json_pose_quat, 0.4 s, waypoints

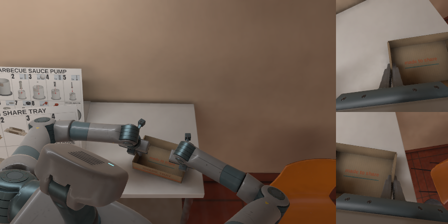R 594 -93 24, 35 2 -94, 7 -100 1, 7. L 579 134 31, 34 3 -94, 7 -100 0, 6. Camera -116 -219 1165, 64 21 -74, 36 -93 5
{"right": {"position": [0.594, -0.093, 0.024], "rotation": [0.002, -0.983, -0.033, -0.179], "gripper": 0.007}, "left": {"position": [0.579, 0.134, 0.031], "rotation": [0.008, -0.984, -0.034, -0.175], "gripper": 0.006}}

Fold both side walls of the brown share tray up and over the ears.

{"right": {"position": [0.595, -0.092, 0.017], "rotation": [0.005, -0.984, -0.037, -0.175]}, "left": {"position": [0.579, 0.133, 0.017], "rotation": [0.005, -0.984, -0.037, -0.175], "gripper": 0.000}}
